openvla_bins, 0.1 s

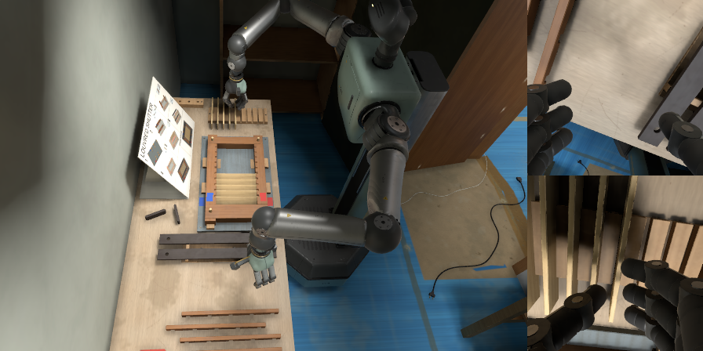R -131 -325 1712, -10 59 80, 96 -16 23, 13, tips 0 -16 145, 23 14 147, 0 14 146, -23 14 147. L -21 300 1211, -8 58 81, -42 -76 50, 72, tips 0 46 145, 23 -44 147, 0 -44 146, -23 -44 147. Base. Camera 1289, 9 -59 -81

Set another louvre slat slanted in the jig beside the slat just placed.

128 122 141 129 140 136 26 128 128 128 128 128 128 128 128 128 128 128 128 128 128 128 128 128 128 146 128 128 128 128 128 128 128 128 128 128 128 128 128 128 128
